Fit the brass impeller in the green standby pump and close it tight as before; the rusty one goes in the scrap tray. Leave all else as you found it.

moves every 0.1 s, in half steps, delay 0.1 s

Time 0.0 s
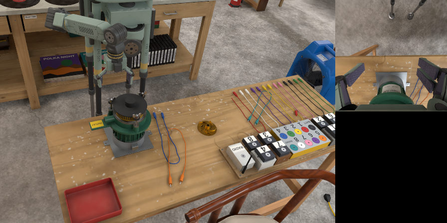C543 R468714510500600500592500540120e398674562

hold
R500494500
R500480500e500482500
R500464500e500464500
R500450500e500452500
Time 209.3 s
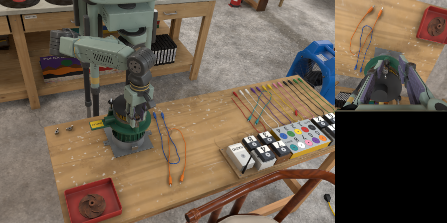C543 R494694440500600500420500440038e423658490

R455500511500490500500
R463500533498490501500
R476500543498490501500e469512527
R502500544500490500500
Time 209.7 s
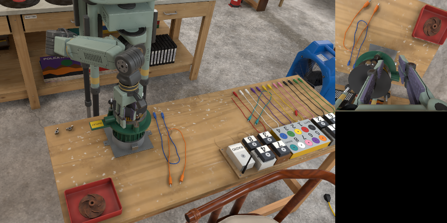C543 R487694441500600500424500435038e418659494

R526500539503490501500
R545500522503490501500
R550500502500490500500
R548500480500490500500
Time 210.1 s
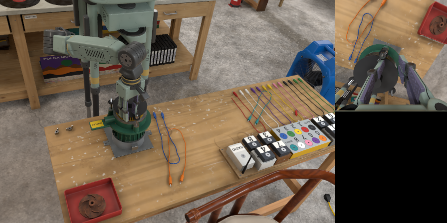C543 R490694449500600500428500430037e417660495

R540500463500490500500
R516500453500492500500
R490502452500492500500
R467502463499492498500
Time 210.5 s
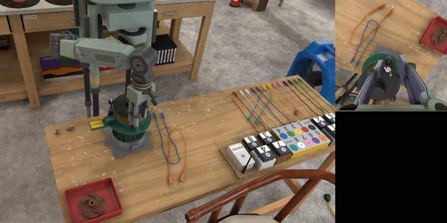C543 R497694441499600500434500425038e425659488

R457500478499490498500
R454500503500490500500
R460500524498490501500
R474500540498492501500
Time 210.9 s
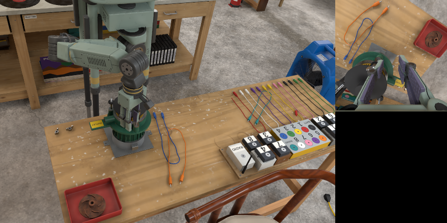C543 R489694439500600500439500421038e419662491

R496500546500490500500
R521500543503490501500
R538500533503490501500
R549500509500490500500
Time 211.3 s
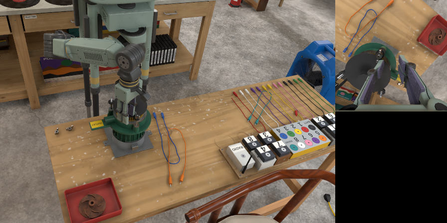C543 R488694446500600500444500417037e417662494

R548500490500484500470
R527502492500446500500e518492487
R507502506499412498500e501504497
R494502511499430498500
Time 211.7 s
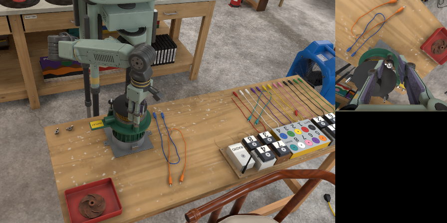C543 R497695447499600500460500408033e422661489

R497500503502472499500
hold
hold
hold
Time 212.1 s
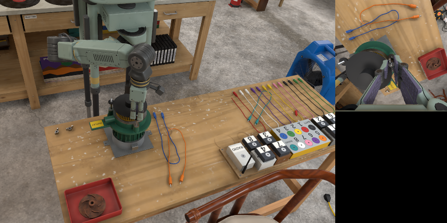C543 R496695448500600501491501400013e421662489

hold
R499500498497534499500
R499500498497566499500
R499500498498584501504
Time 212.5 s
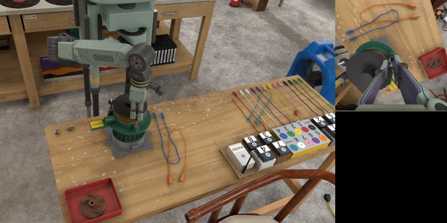C543 R496695448500600501484500401012e421661490

R501500497500584500500
R499500498500580500500
R499500498500568500500
R499500498500544500500
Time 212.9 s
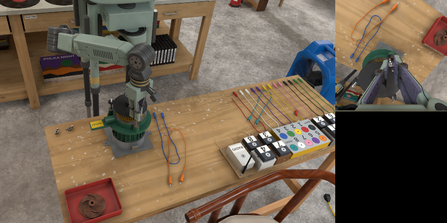C543 R496695448500600500429500430012e421653495

R499500498500518500500
hold
hold
R499500498500502500526
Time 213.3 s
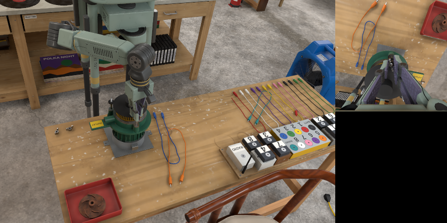C543 R496695448500600500420500440012e421652496

hold
hold
R500500500
hold
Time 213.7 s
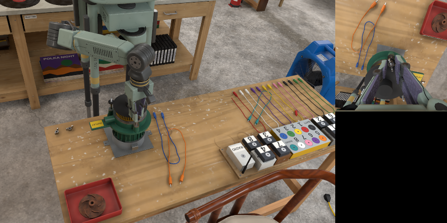C543 R496695448501600500419501441023e421652496

hold
hold
hold
R500468500
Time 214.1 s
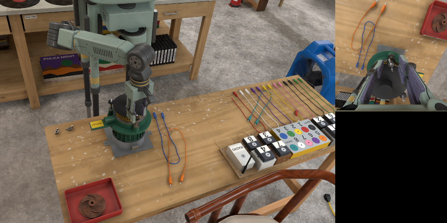C543 R496695448501600500419500441038e421652496

R493440503501504502500e508488499
R458438514500520500500e484504515
R418462525500540500500e451522540
R386494533500550500500e429526572
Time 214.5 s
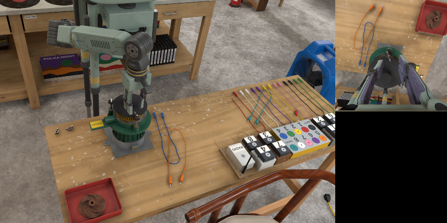C543 R488684450500600500412500452038e417653499

R373514538500552500500
R368526542501554502500
R372528540501552502500
R374536540503552501500
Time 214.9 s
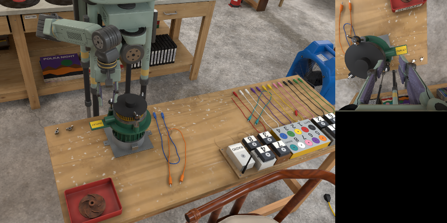C543 R462688458500600499401500488038e402658520

R378544538502552499500e460514614
R383562536500554500500e472504618
R393578532501554502500e479514602
R410598528501552502500
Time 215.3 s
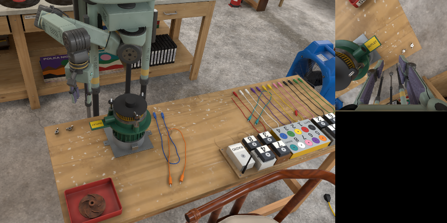C543 R438701466500600500403500526038e395661543

R429612521501552502500e480552559
R451624517501552502500e473598532
R470628511500552500500e474636510
R486614503500544500500e483626500
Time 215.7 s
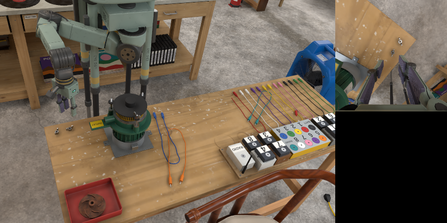C543 R426725469501600500419500559038e390680551

R496590500501534502500e493588498
R500554500501520502500
hold
hold
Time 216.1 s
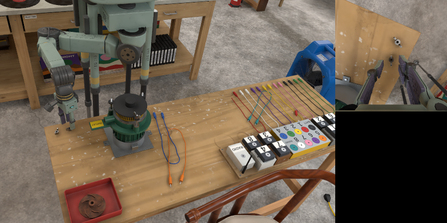C543 R425738469500600500430500572038e390692551

hold
hold
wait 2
R501514502500502500500
R503528501500506500500e500538500
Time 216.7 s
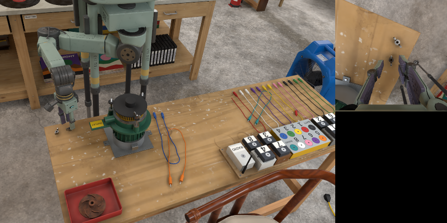C543 R425738469500600500430500572038e390692551

R503536501e500544504
R500530500500502500471e503544497
R498518501
R500510500
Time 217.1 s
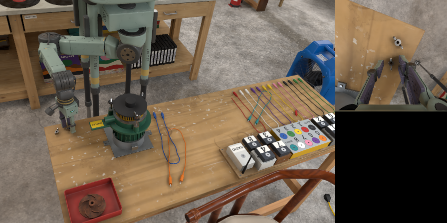C543 R426745470500600501432500573034e390701551

hold
hold
R500500500
hold
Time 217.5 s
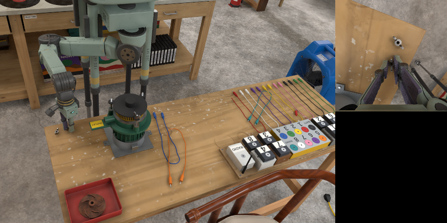C543 R426745470500600500432500573013e390701551

hold
hold
R500480500e498472501
R500456500e497454499
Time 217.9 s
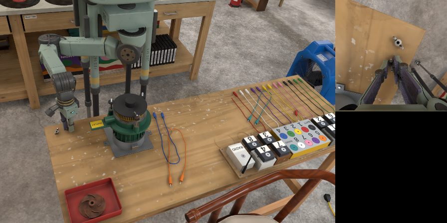C543 R426744470500600500432500573013e390699551

R502426499498498501500e499420503
R506408500e503408501
R519390499500496500500e511376500
R533386498e518380491
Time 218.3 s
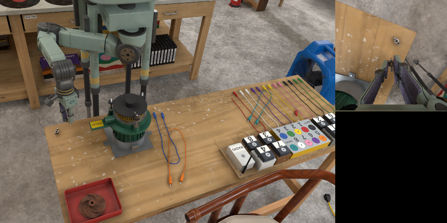C543 R427726470499600500431500572013e390680551

R552390495502496499500e520404475
R566398494501496497500e521430464
R581410493499496498500e522440455
R588418494500496500500
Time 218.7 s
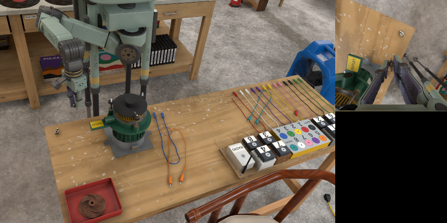C543 R438706469500600500429500571013e394665547

R594422494500496500500e524458435
R596426493502496499500e524478418
R597432491501496497500e527488408
R595442491501496497500e531494407
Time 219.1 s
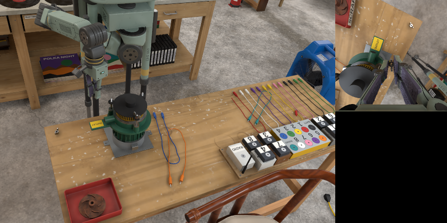C543 R457690468499600500427500569013e399656534

R569482495500496500500e522496440
R535522497500498500500e508502476
R513530499e499506496
Re496506501
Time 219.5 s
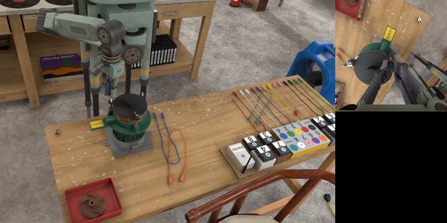C543 R470689467500600500426500567013e403655521

hold
hold
R500510500
R499522498
